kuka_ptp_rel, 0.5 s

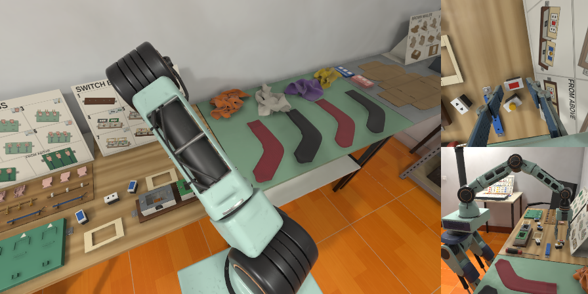R joints -23 56 -26 73 25 57 77, 636 84 59, 0 0 -100, 100 10 0, 56. Torso joints 335. Base. Camera -8 106 688, 60 -25 -76, -38 -93 0

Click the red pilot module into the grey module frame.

PTP_REL {A1 0.27, A2 0.97, A3 0.31, A4 0.12, A5 0.33, A6 -0.93, A7 -0.01}
GRIP(16.7)
